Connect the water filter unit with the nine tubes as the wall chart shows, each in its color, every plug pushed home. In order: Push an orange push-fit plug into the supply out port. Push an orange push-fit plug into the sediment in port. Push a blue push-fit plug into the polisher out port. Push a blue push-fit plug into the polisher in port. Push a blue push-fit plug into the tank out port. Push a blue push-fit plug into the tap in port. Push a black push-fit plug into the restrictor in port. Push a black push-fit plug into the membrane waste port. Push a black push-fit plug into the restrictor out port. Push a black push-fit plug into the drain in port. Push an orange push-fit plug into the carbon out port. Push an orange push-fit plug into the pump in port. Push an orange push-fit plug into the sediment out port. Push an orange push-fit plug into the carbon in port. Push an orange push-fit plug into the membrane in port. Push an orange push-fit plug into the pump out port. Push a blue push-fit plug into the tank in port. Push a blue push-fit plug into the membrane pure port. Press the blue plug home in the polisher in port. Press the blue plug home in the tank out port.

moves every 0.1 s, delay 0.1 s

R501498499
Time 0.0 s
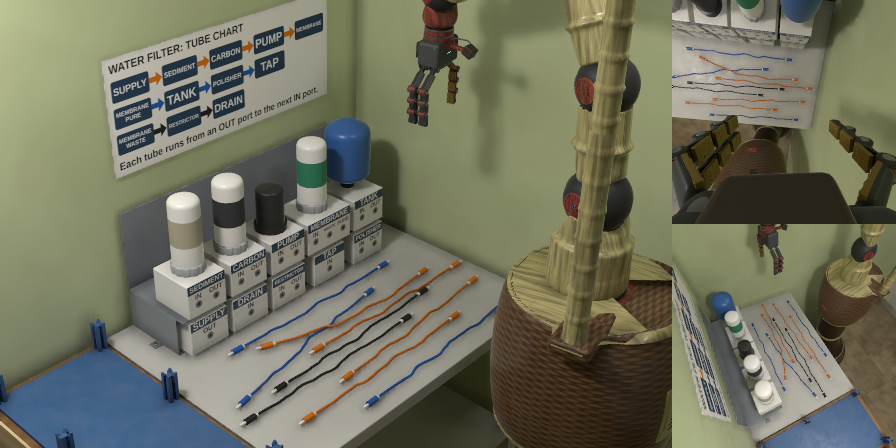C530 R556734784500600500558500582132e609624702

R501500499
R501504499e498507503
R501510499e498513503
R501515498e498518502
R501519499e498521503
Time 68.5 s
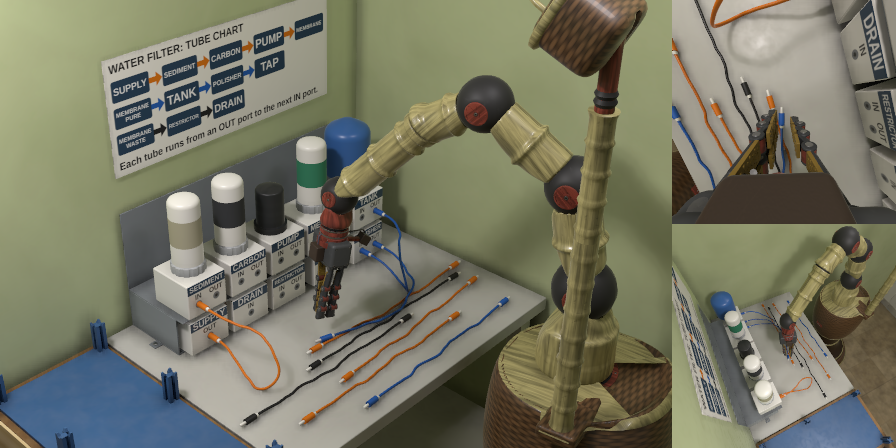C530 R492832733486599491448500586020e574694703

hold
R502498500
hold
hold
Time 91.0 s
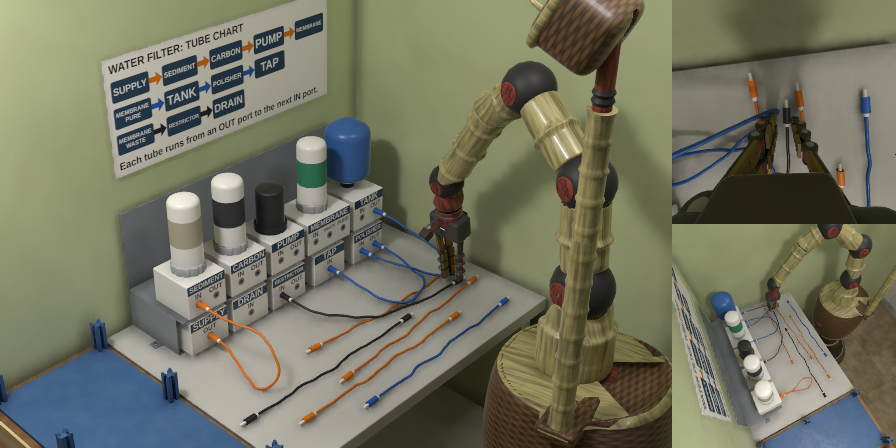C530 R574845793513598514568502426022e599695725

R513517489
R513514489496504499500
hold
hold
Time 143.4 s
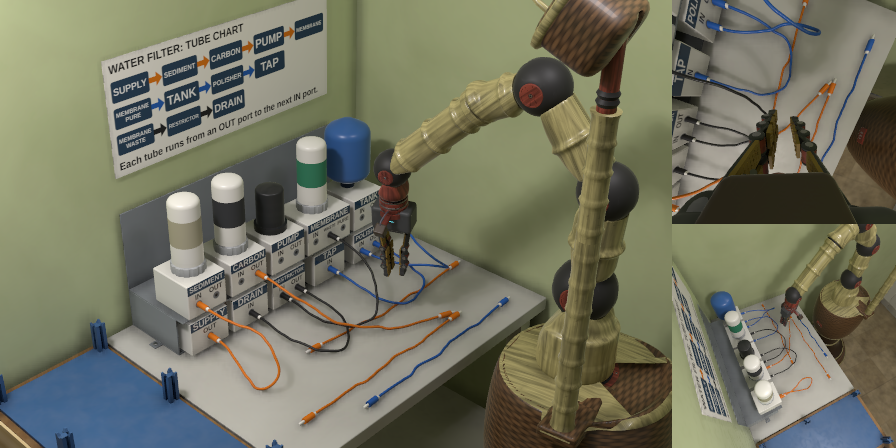C530 R538817754507599515591500458020e599682696

R556527508500531499500
R550527507500528499500
R538522505501522499500
R526515503501515499500
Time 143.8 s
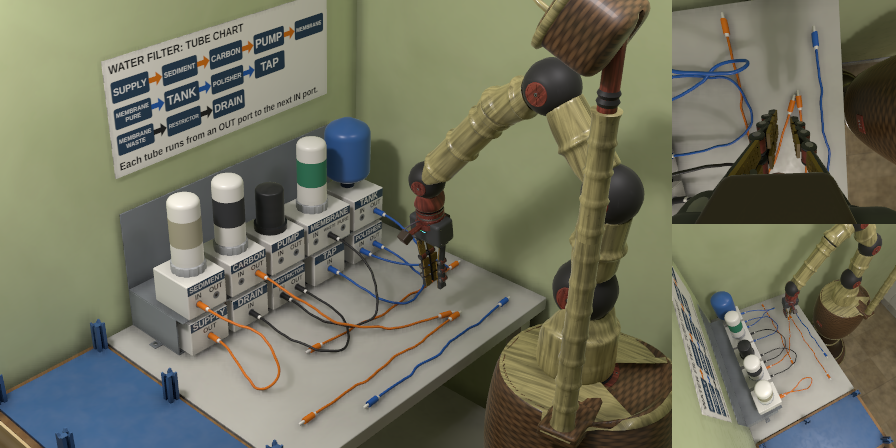C530 R561828758513599510563500423020e603684700

R513507502501508499500
hold
hold
hold
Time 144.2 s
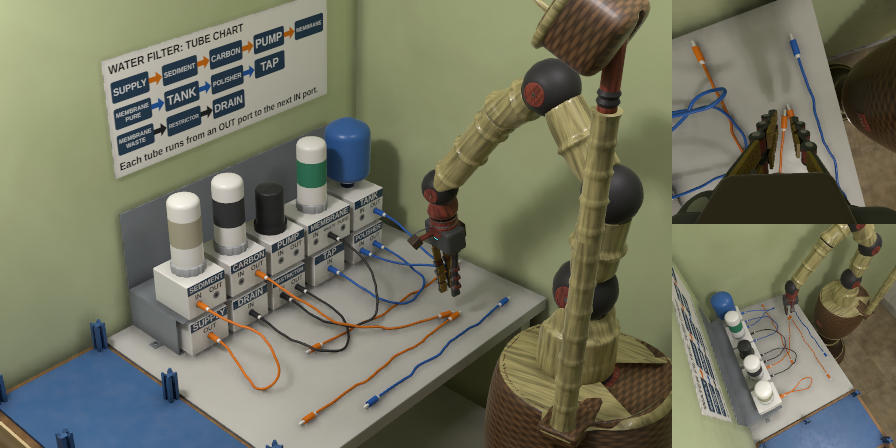C530 R568833759515599508551500414020e603685702

hold
hold
R496507497500503500500
R491516495500506500500
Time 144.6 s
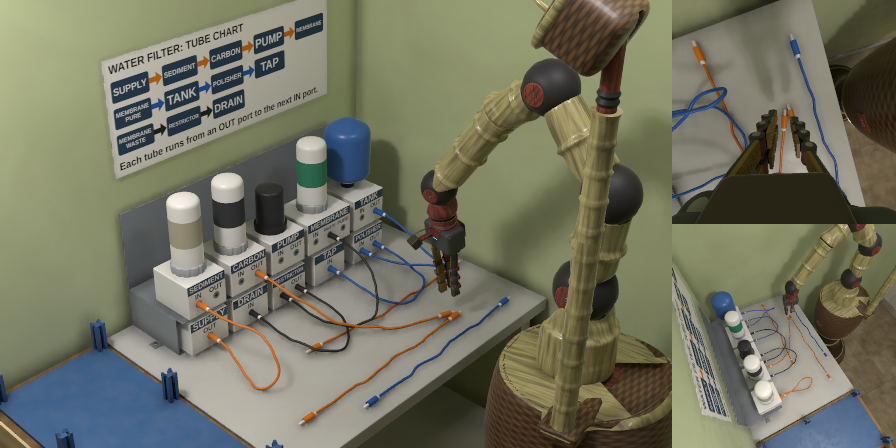C530 R568833759515598509551500414020e603685702

R488524493500507500500
R488526494501507501500
R493524495
R498518498500502501500
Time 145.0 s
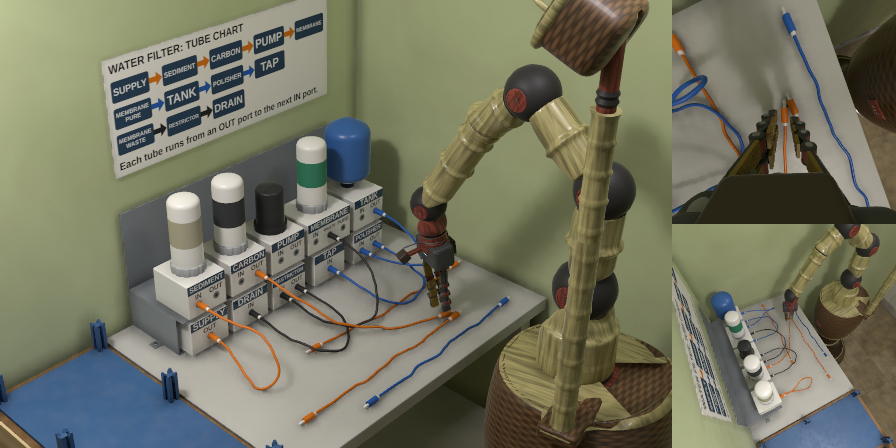C530 R563844757516598508542500409020e596690707

R502513499
R502509500
R502505499
hold
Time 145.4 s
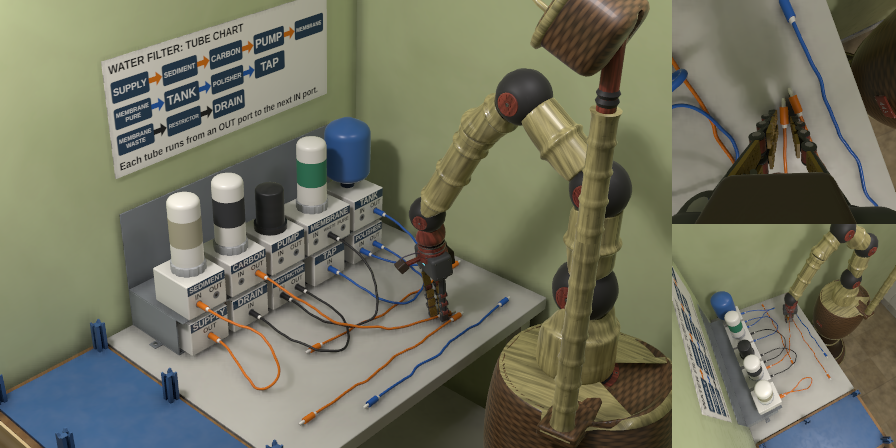C530 R563849756515599507541500409020e593693710

R501501499500500500480
hold
R501502500
hold
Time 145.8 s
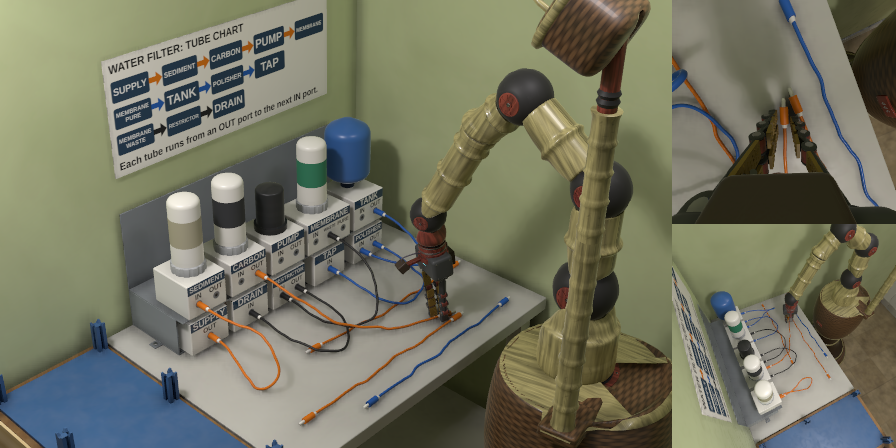C530 R563849756515599508541501409019e593693710

hold
hold
hold
hold
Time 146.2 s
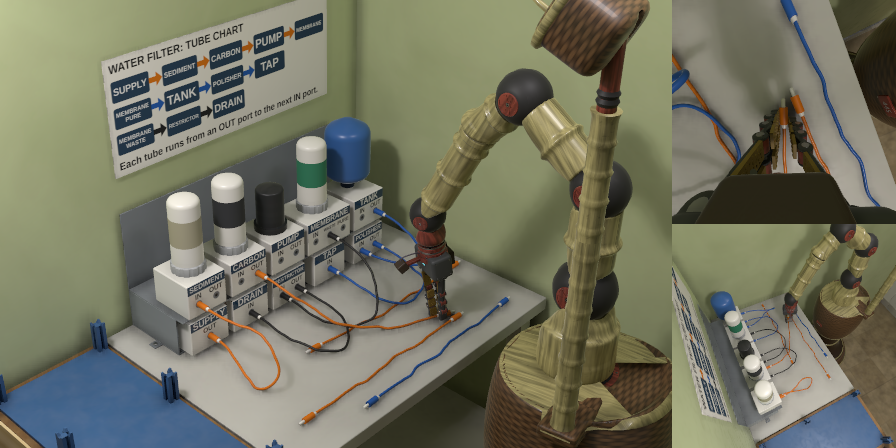C530 R562849757515599508541501409013e593693710

hold
hold
hold
hold
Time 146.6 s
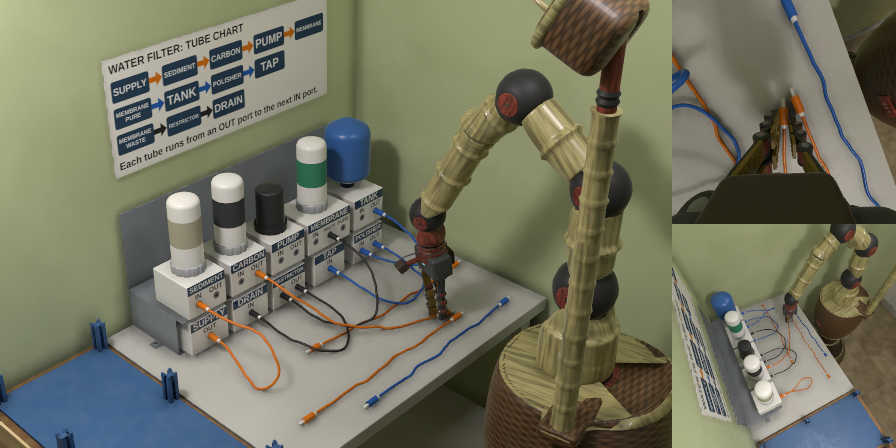C530 R562849757515599508541501409012e593693710

R501490497499498499500
R498477497499494499500
R488460499500486500500
R480451498500477500500
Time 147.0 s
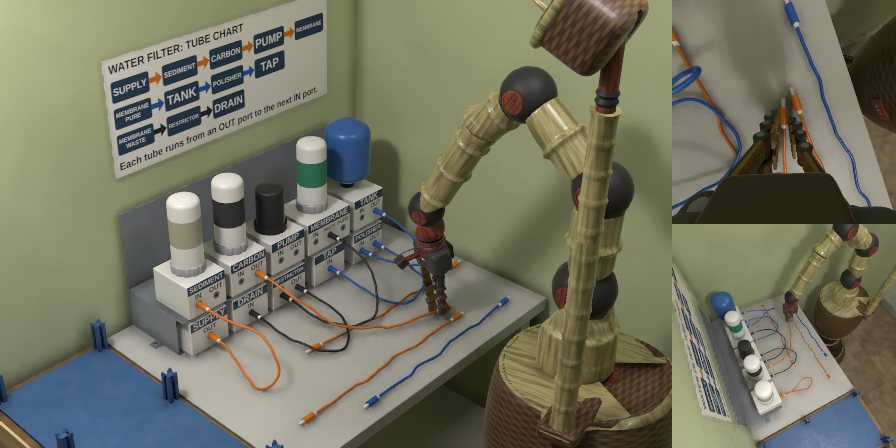C530 R561843756515598508547500412012e594691708

R471450498500470500500
R464454498499467500500
R458461498499466500500
R456468497499465500500
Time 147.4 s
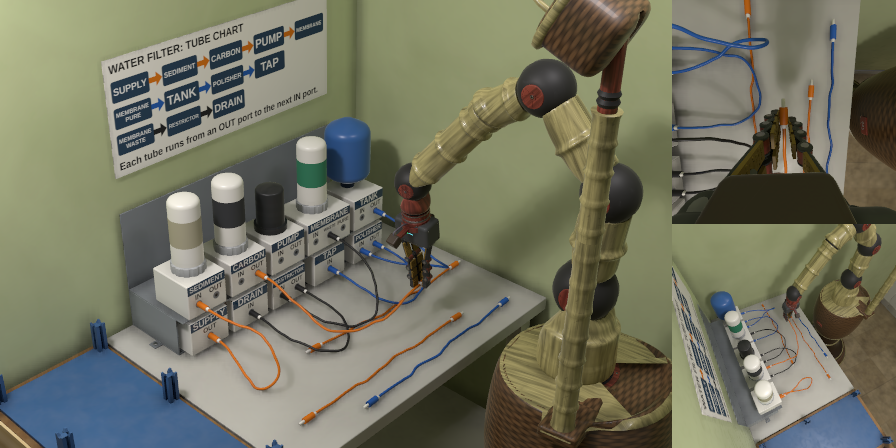C530 R548823755510598514580500440012e600684698

R454476497500465500500
R452482497500465501500
R450488496499465501500
R449491496499465501500
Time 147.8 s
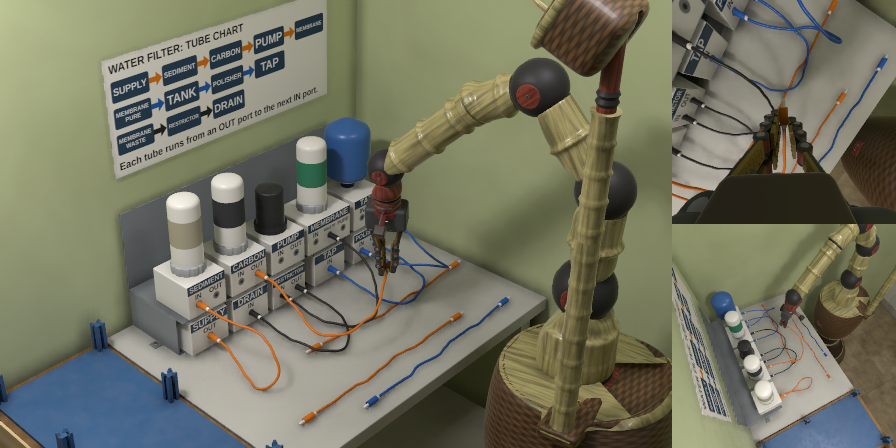C530 R528815754503598518599499487012e597682696

R449494496499465501500
R448494496500465502500
R448495497500465502500
R449497498500466501500
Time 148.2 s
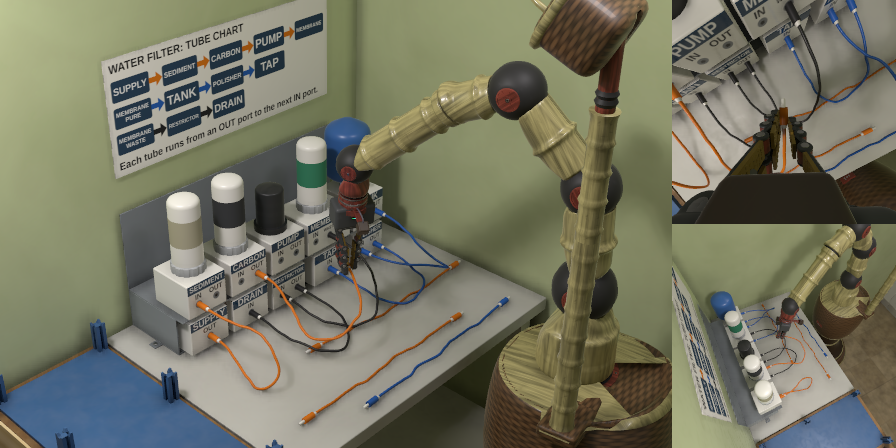C530 R505812752494598516593499538012e588685698

R450502503499471501500
R455507508499477501500
R466511513500486501500
R478511513500493501500
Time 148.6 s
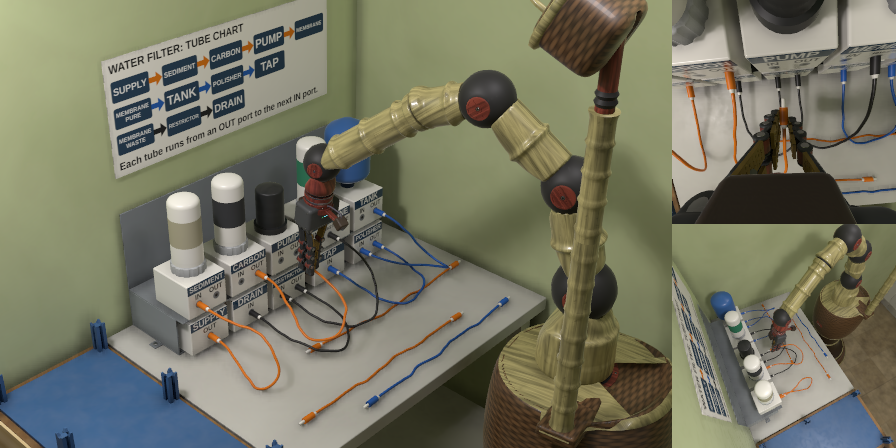C530 R484814753489599512571500571012e575691703

R490507509
hold
hold
hold
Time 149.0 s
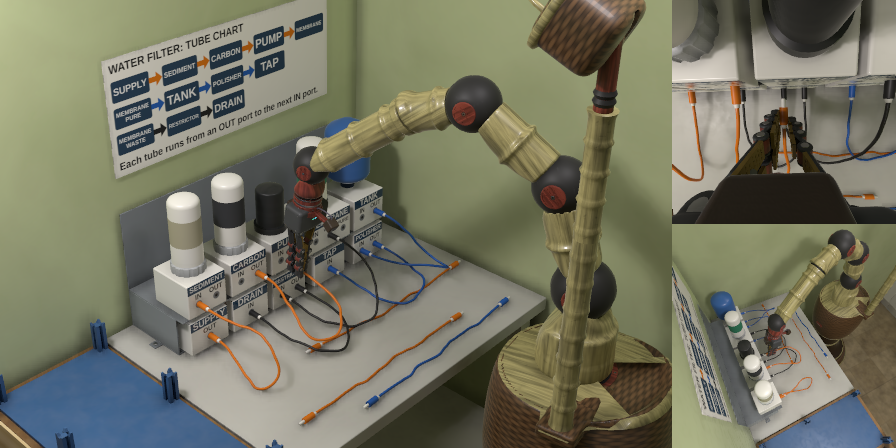C530 R480817756488599512568500573012e569695706

hold
R497498505500500501500
R493497510
R492497511
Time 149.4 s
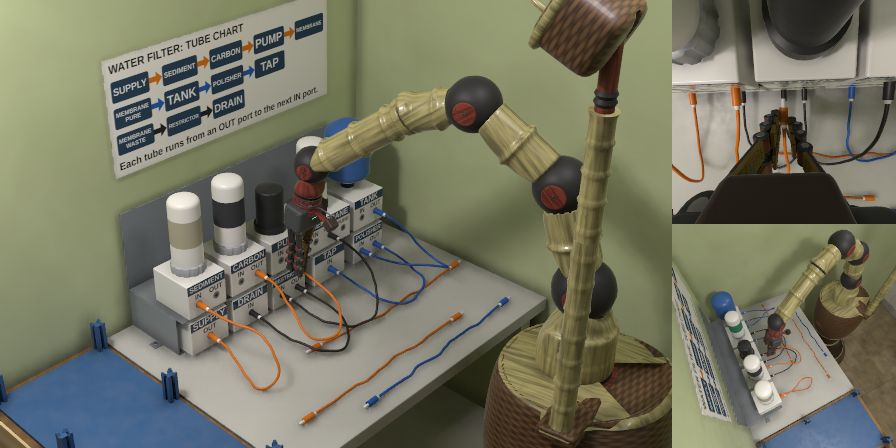C530 R479817757487598512568500573012e569695706

R493498509
R494498507501500501500
R494498507
R492496509502500502500
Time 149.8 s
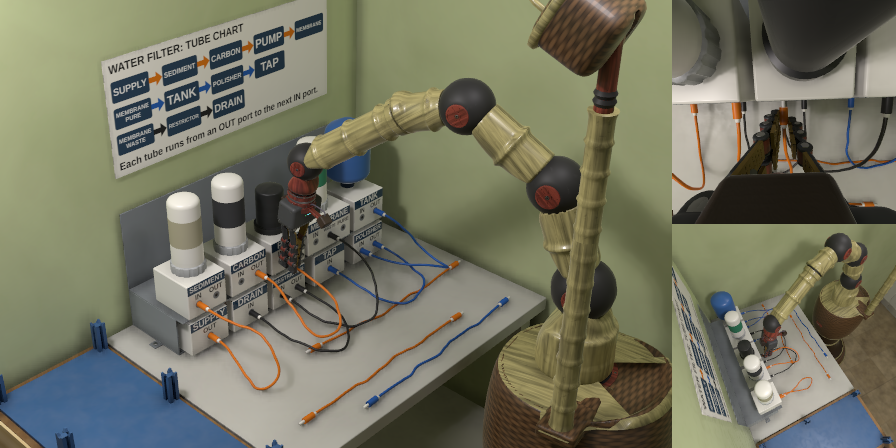C530 R475817760487598512568500573012e567697709

R489495512503501503500
R488495513504501504500
R485494515505500505500
R486494515
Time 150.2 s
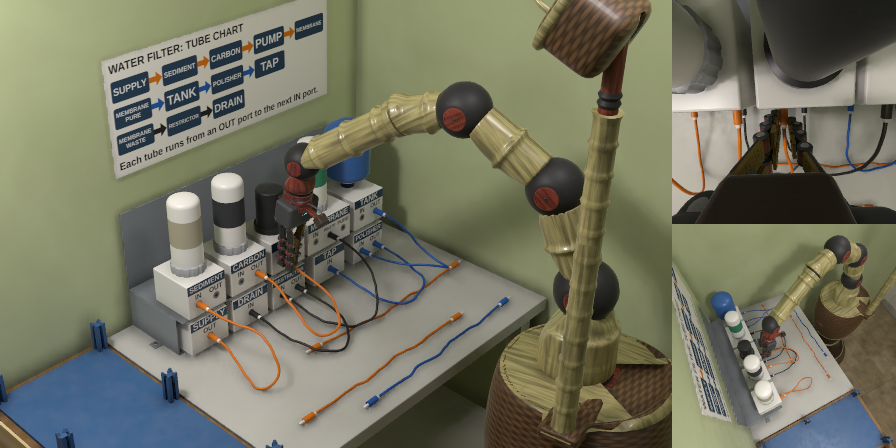C530 R473817762487598513568500573012e564699710

R489494512
R494495508502501504500
R499496503501501502500
R503496499500501501500
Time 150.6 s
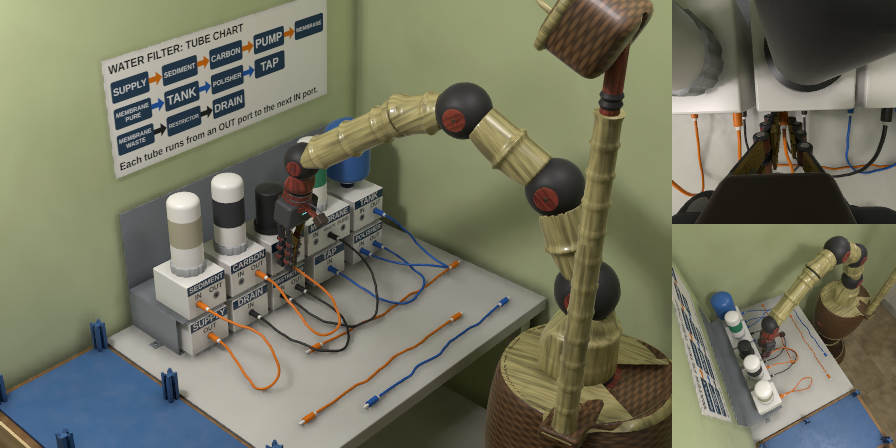C530 R473817762486598512568500573012e564700711

R506497497500501500500
R507497496
hold
hold
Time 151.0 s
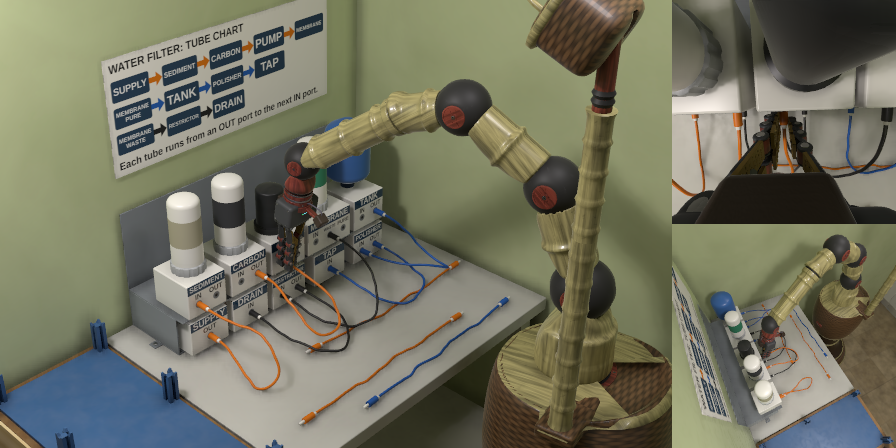C530 R473817762486598513568500573012e565698709

R506497497499500499510
R506497497499500499508
hold
hold
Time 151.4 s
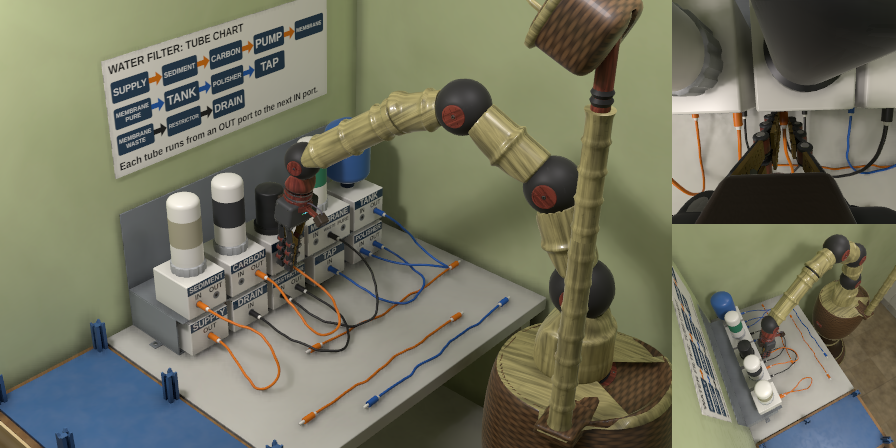C530 R473817762486598512568501573012e566698709

hold
hold
R502496499
R506487495
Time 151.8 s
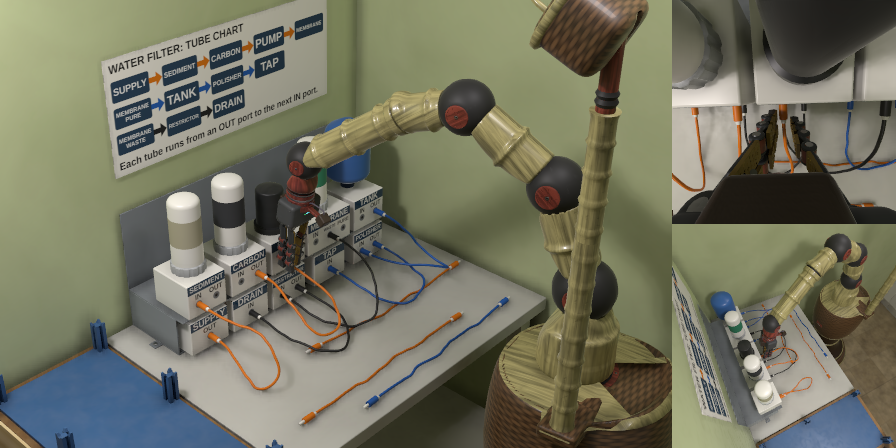C530 R475817761487598512568500573020e566698709

R511478485500497500500
R514474472500493500500
R513481460500486500500
R509493450500479500500
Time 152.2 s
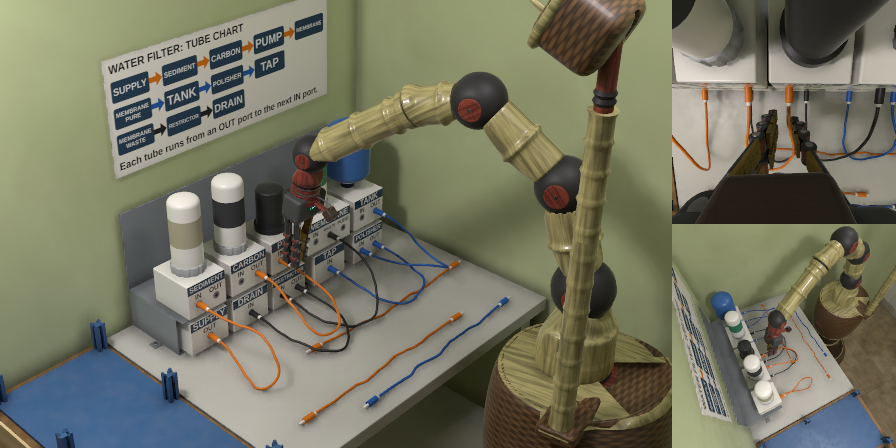C530 R479809753486598511563500578020e572693704

R505503444500475500500
R504505441500474500500
R505505441499474499500
R506505441499473499500
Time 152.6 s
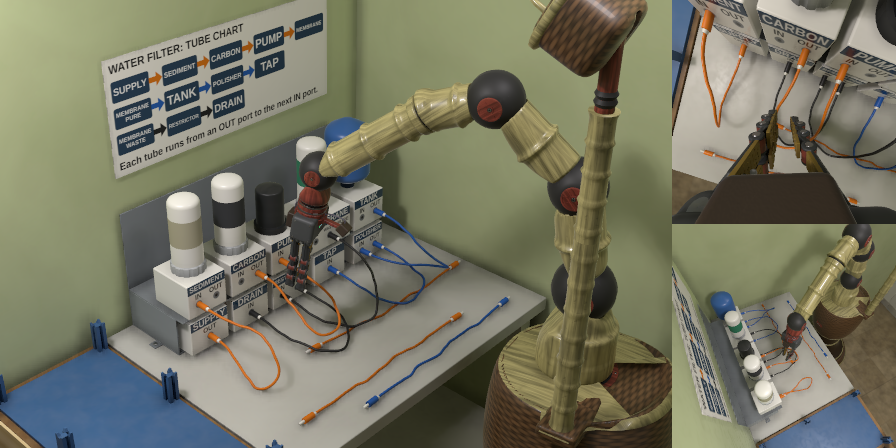C530 R481810729483598507531499595020e578688695

R504506441499473500500
R504508441499473500500
R505511441499473500500
R505514443499472500500
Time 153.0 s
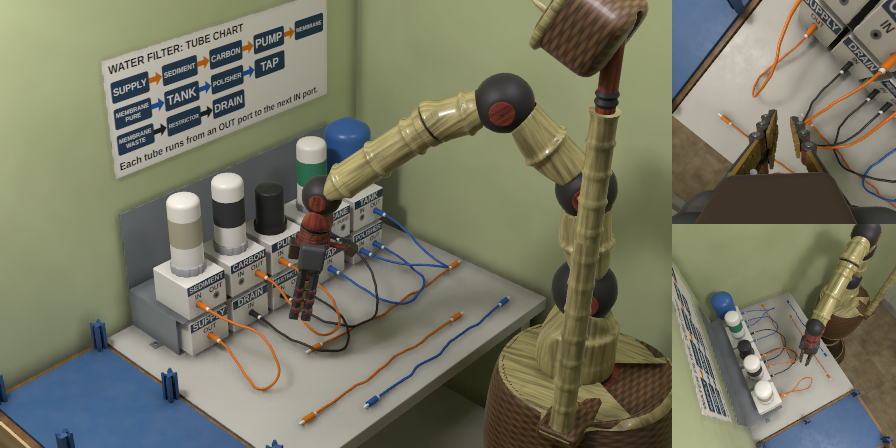C530 R482814704483598500492499600020e580686687

R504517444499472500500
R504521445499472500500
R504524447499473500500
R504526450499474500500
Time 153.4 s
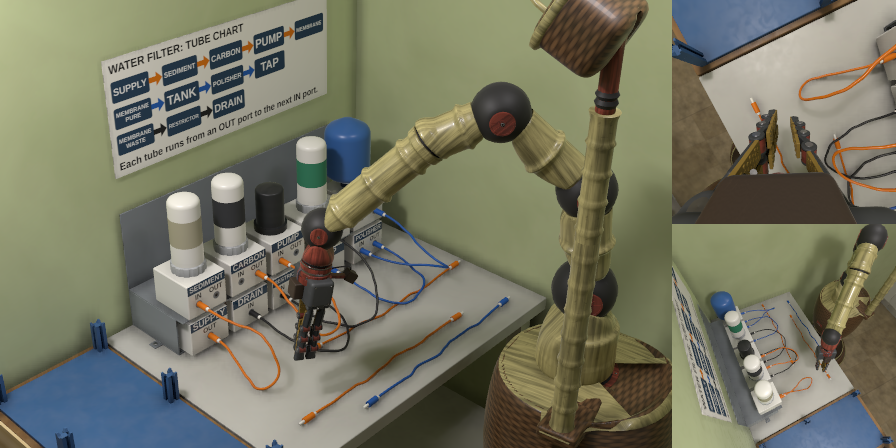C530 R483822680484599493453499588020e578688681

R504525458499477500500
R504521468499482500500
R502513480498488501500
R502505491
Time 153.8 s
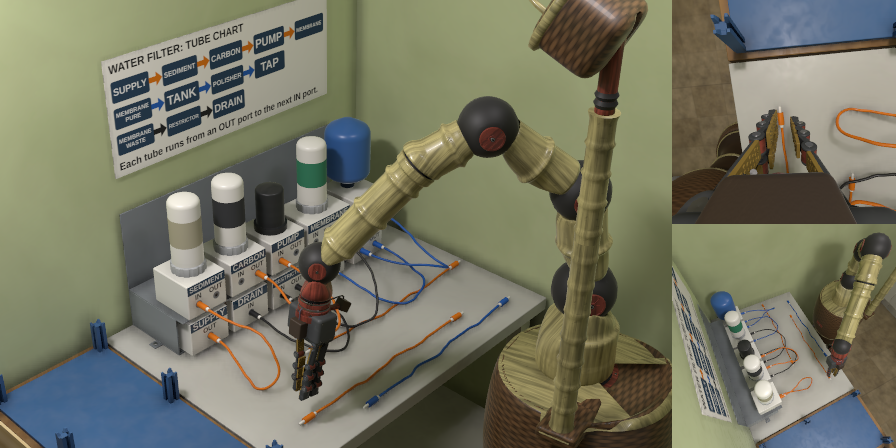C530 R485832663488599489429499571020e572692675

hold
R501497501500500500500
hold
hold
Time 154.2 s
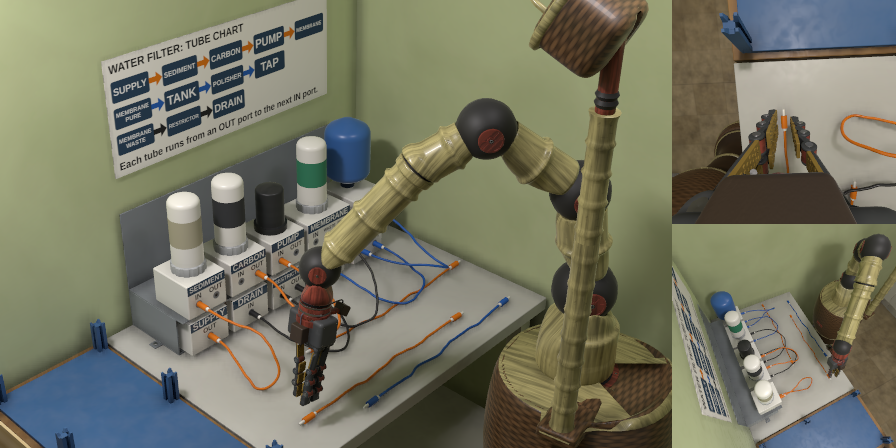C530 R485833662488598488427499569020e571693674

R505507504
R509515508499499500500
R512523511
R511525511500499500500
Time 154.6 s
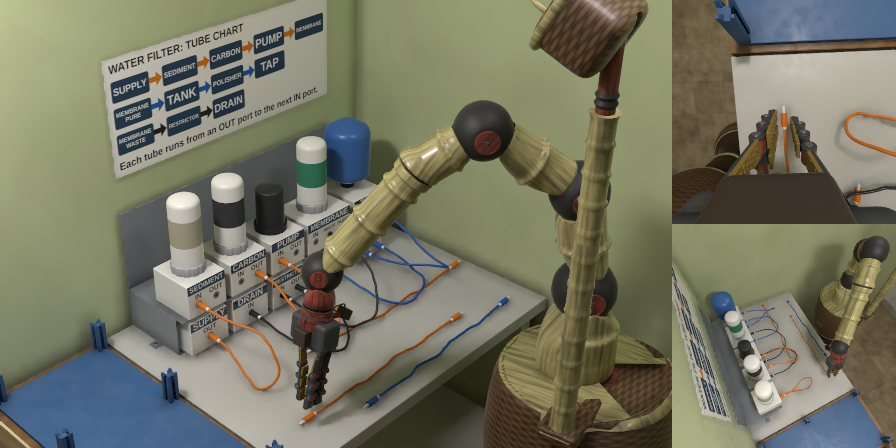C530 R486838664488598487427500568020e569694675

R508524507
R504518503
R502513500
R502508500
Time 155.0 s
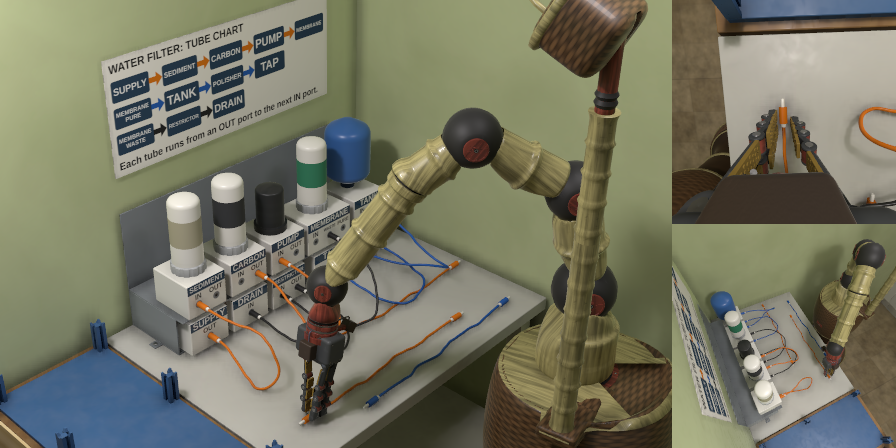C530 R489848667488599487426500568020e565699676

R502504500
R501502501500500500480
hold
hold
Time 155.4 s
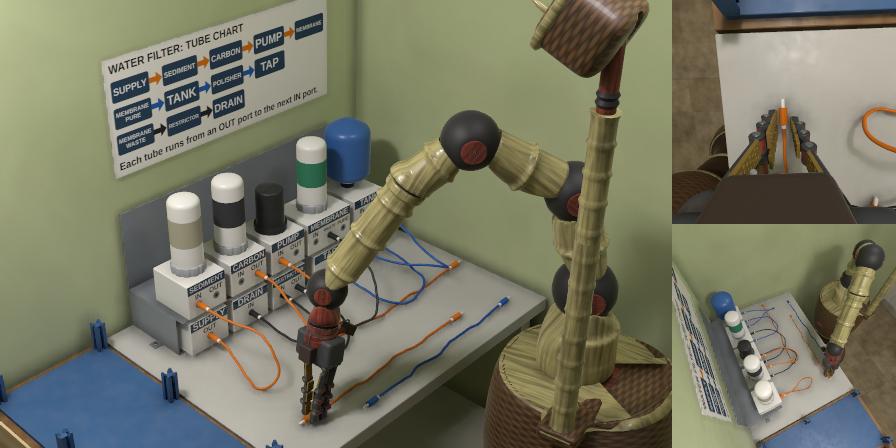C530 R489849667489599487426500568020e564700676

hold
hold
hold
R501501501
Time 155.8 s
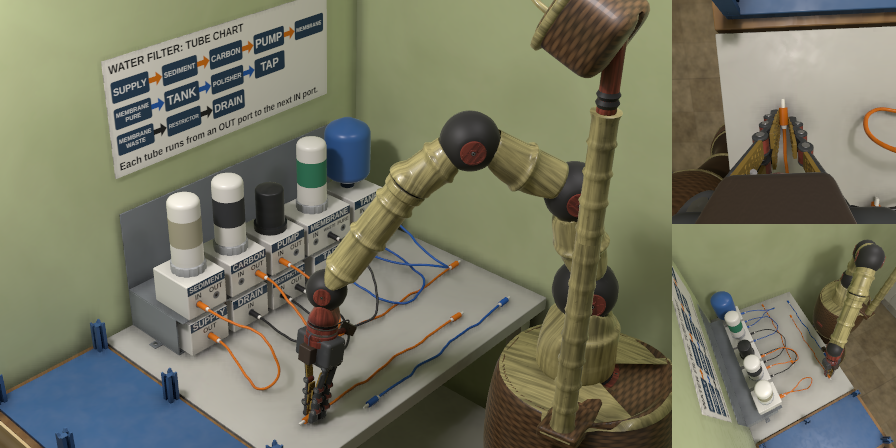C530 R489849667489599487426501568013e564700676

hold
hold
hold
hold
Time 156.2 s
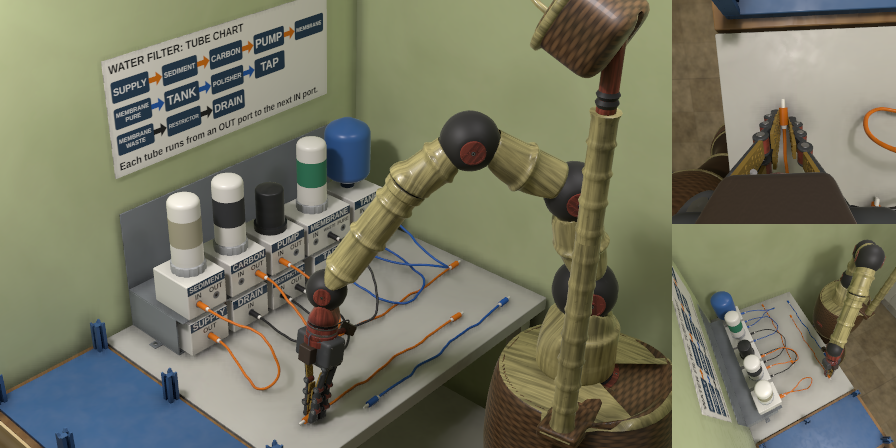C530 R489849667489599487426501568012e564700676

hold
R500491502
R499479504
R495462508500502501500
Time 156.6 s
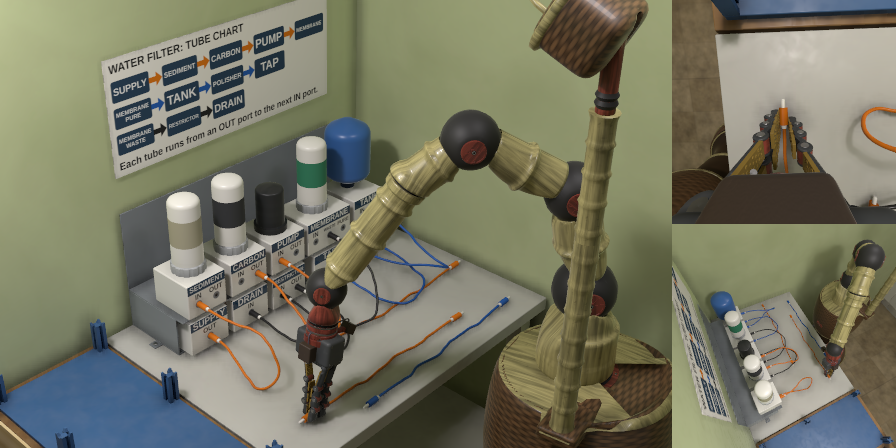C530 R488847667488599487426500568012e564699676

R492451512500505500500
R488446518500507499500
R484446523500508499500
R478451530500510500500
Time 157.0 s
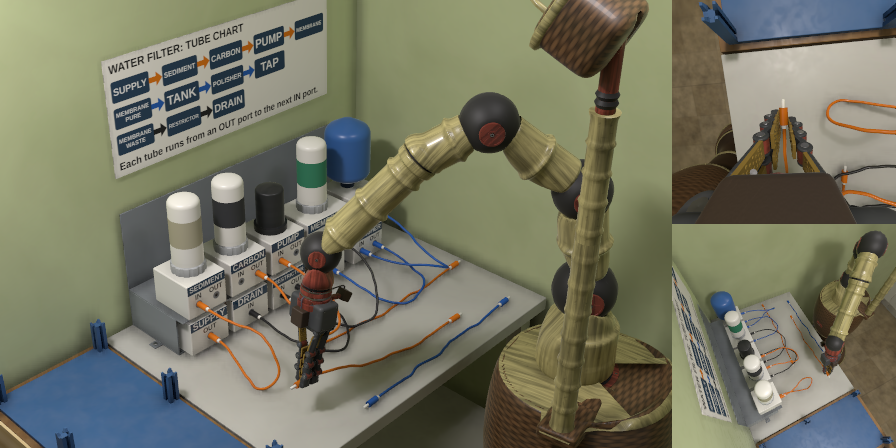C530 R484828673487598488432500573012e572692678

R473457536500512500500
R470469542500516500500
R468480545501520500500
R469488543501526500500
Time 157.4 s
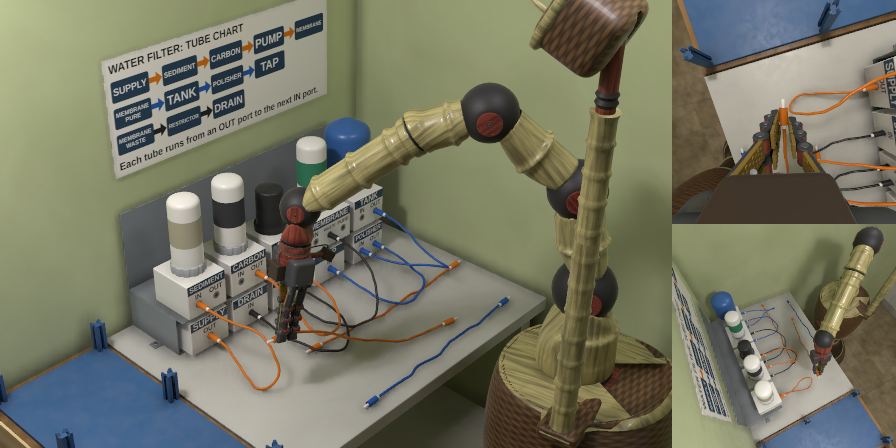C530 R472812689486598490448501585012e573689683

R472492537501531500500
R478495529501533501500
R483497522501533501500
R487499517501534501500
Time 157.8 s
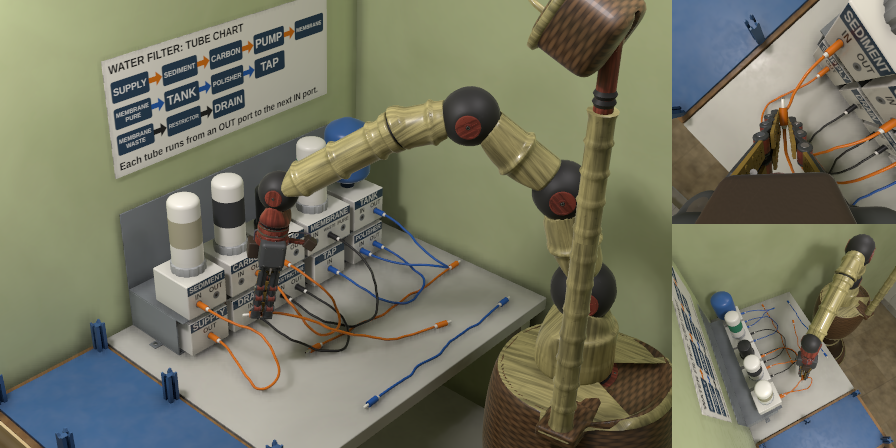C530 R460810703483599497489501599012e566693688

R488500515501534500500
R488502514501533500500
R486504516501533500500
R483508519501531501500
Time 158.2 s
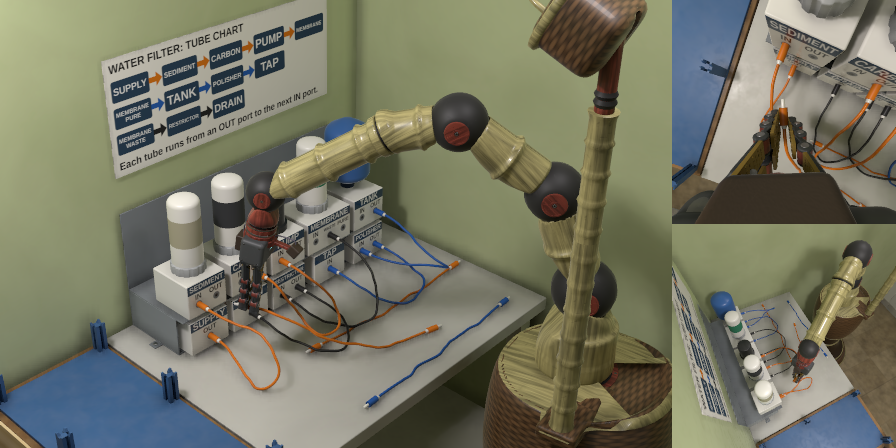C530 R455811710485599506537500593012e560696689

R482511520500528501500
R483512519500519501500
R485511516500511501500
R493506510
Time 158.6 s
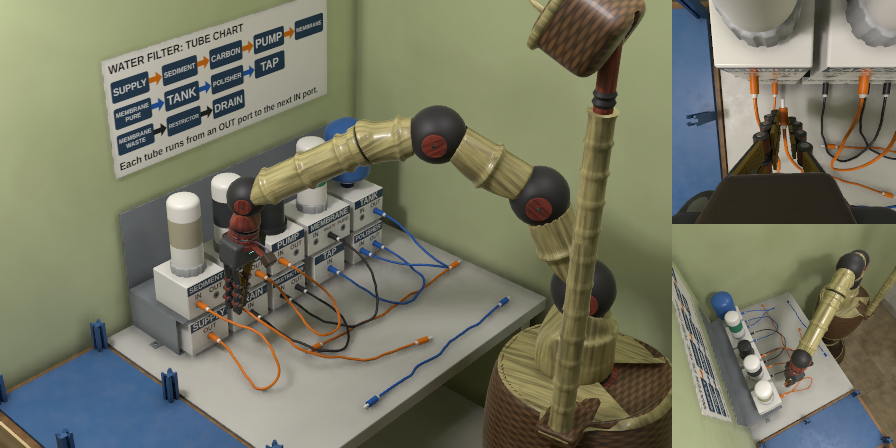C530 R446816718488599511567500575012e551704691

hold
R502497500
hold
hold
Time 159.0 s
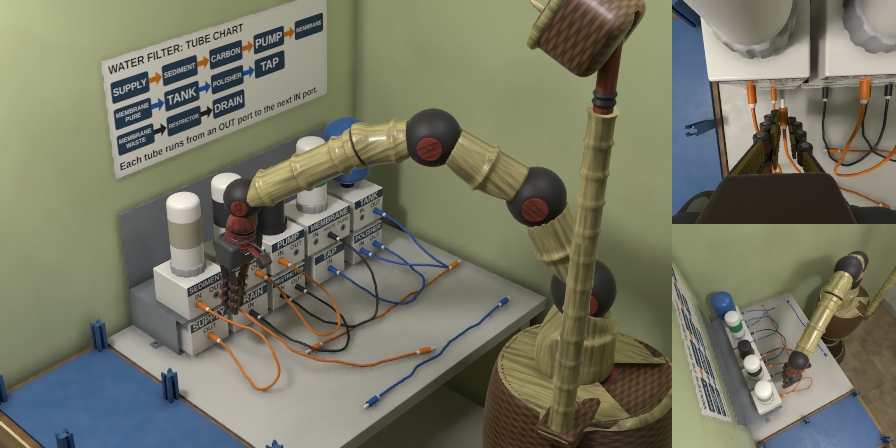C530 R445818719487598512568500573012e549706692

R497497505
R494495510501500500500
R493495511
R493497508
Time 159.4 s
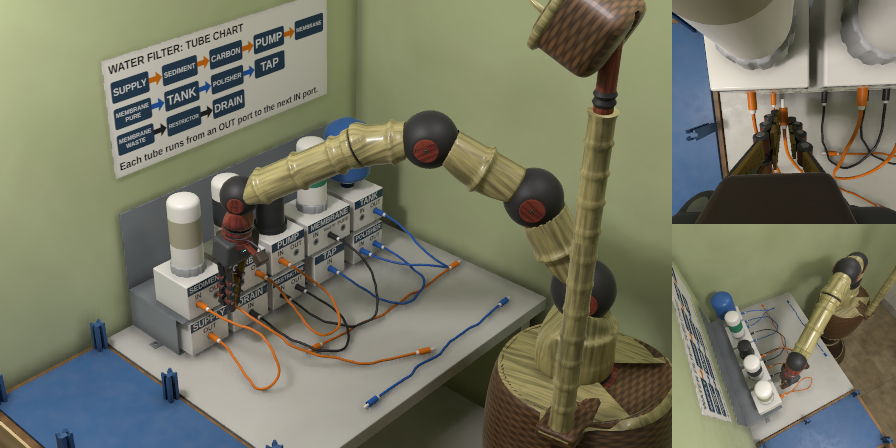C530 R443817722487598512568500573012e548707693

R493497507
R494498507
R492497510502500502500
R490497512503500504500
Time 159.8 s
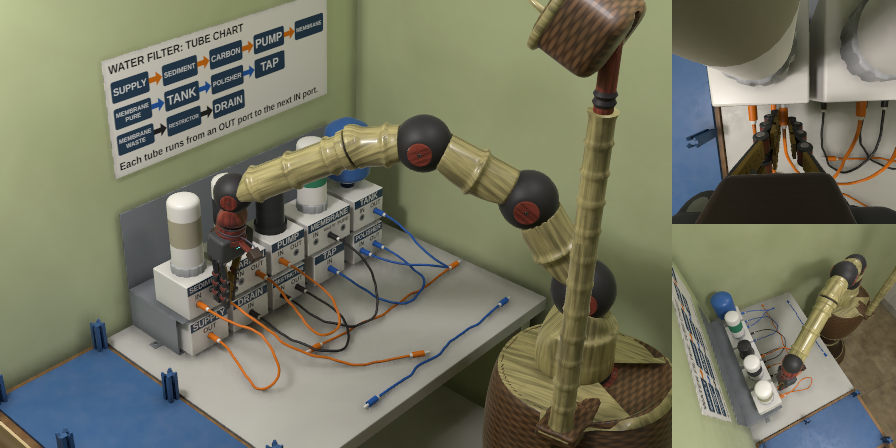C530 R440817725488599512568499573012e545710695

R488496514503500504500
R485495516503500505500
R486495515
R489495512
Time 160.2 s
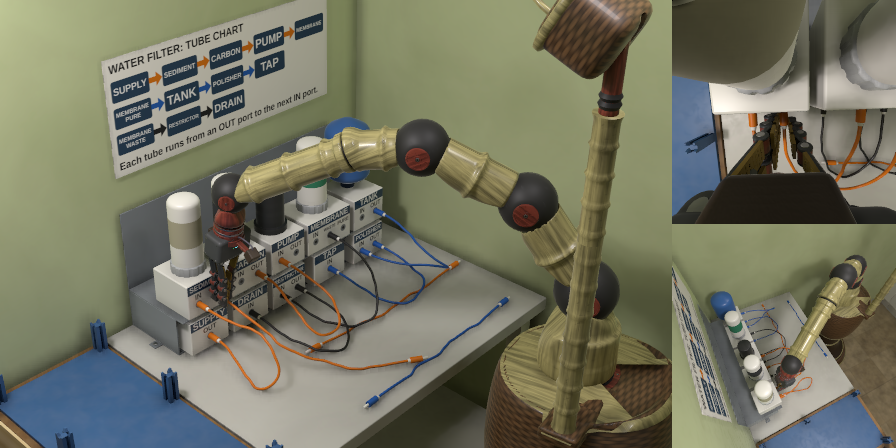C530 R439817726487598513568499573012e543713696

R493495507502500503500
R498496502501500502500
R502496498500500501500
R505497496499500500500
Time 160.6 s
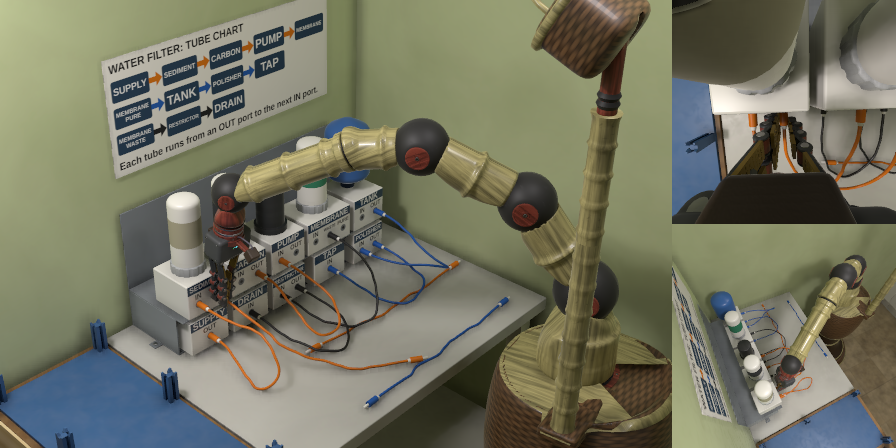C530 R439817726487598513568499573012e543712696

R506497496
hold
hold
R506497497500500500510
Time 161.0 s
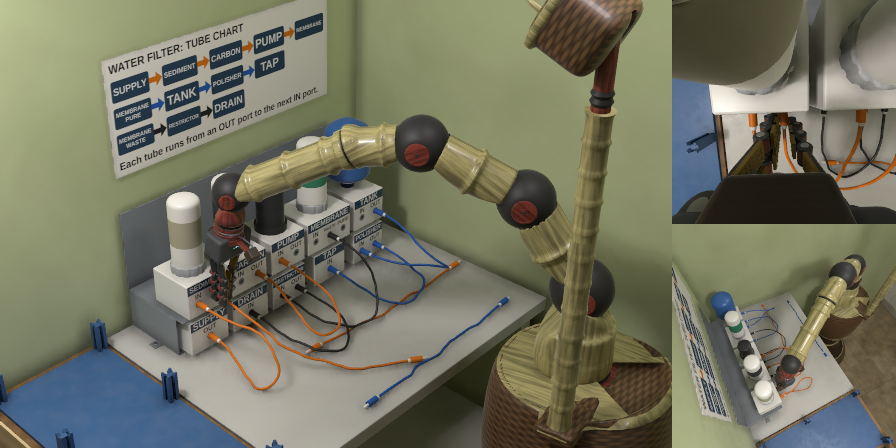C530 R439817726487598513568500573012e545710695

R506497497499500499508
R506497496499500499500
hold
hold
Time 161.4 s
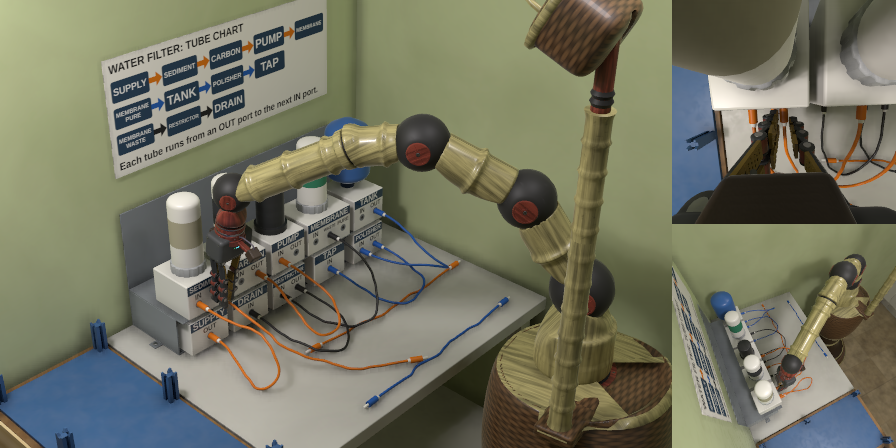C530 R440817725487598512568500573019e545710695

hold
R502496500
R507486496500501500500
R518476491500504500500
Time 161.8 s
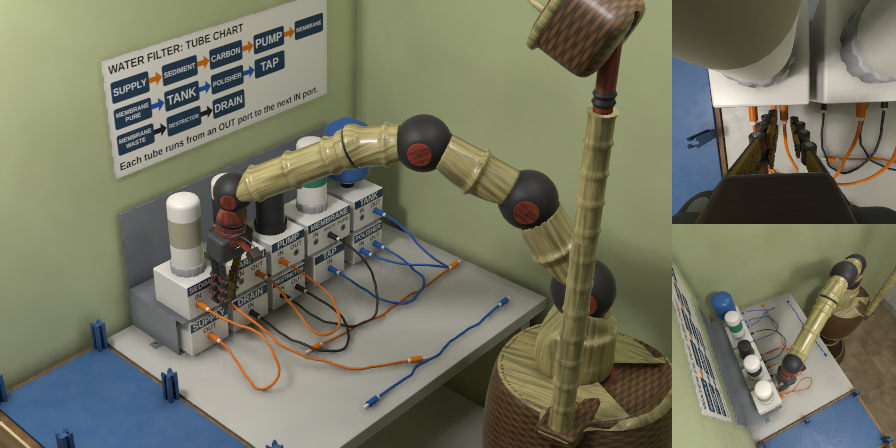C530 R440816724488599512568500573020e545710695

R531474489500510500500
R543480490500517500500
R552491493500525500500
R558501496500531500500
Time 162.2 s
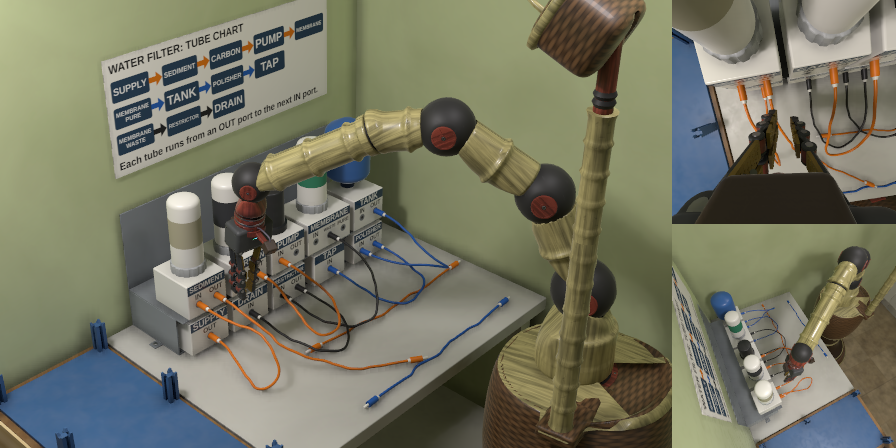C530 R454808720489598514581500559020e556700691

R560505497500533499500
R561505497500533499500
R561504497500533499500
R561504497500533499500
